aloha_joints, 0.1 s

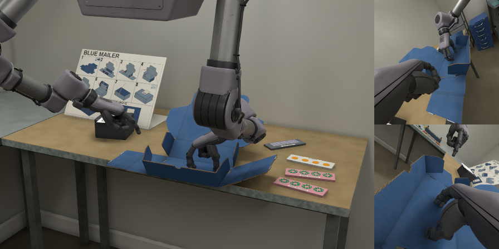R joints -18 -1 87 -141 70 80, 247 -59 817, 1 1 -100, 8 100 1, 63, tips 15 8 125, 24 87 125, 5 86 125, -11 40 66, -27 38 59. L joints -48 27 105 -94 34 90, 181 207 903, 12 -16 -98, -64 74 -20, 0, tips 33 -78 95, 26 -110 121, 5 -41 64, -11 -38 58, -27 -36 55. Torso joints 627. Base. Camera -983 -604 1415, 85 42 -32, 44 -90 1
[-0.830, 0.474, 1.834, -1.635, 0.593, 1.573, 0.00, 0.033, -0.078, 0.095, 0.026, -0.110, 0.121, 0.005, -0.041, 0.064, -0.011, -0.038, 0.058, -0.027, -0.036, 0.055, -0.322, -0.022, 1.523, -2.466, 1.228, 1.398, 0.66, 0.015, 0.008, 0.125, 0.024, 0.087, 0.125, 0.005, 0.086, 0.125, -0.011, 0.040, 0.066, -0.027, 0.038, 0.059, 0.627, 0.000, 0.000, 0.000]

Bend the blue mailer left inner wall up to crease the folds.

[-0.912, 0.406, 1.669, -1.150, 0.587, 0.999, 0.00, 0.033, -0.077, 0.095, 0.026, -0.110, 0.121, 0.005, -0.041, 0.064, -0.011, -0.038, 0.058, -0.027, -0.036, 0.055, -0.320, -0.017, 1.497, -2.450, 1.214, 1.378, 0.72, 0.015, 0.004, 0.125, 0.024, 0.087, 0.125, 0.005, 0.089, 0.126, -0.011, 0.040, 0.066, -0.027, 0.038, 0.059, 0.627, 0.000, 0.000, 0.000]
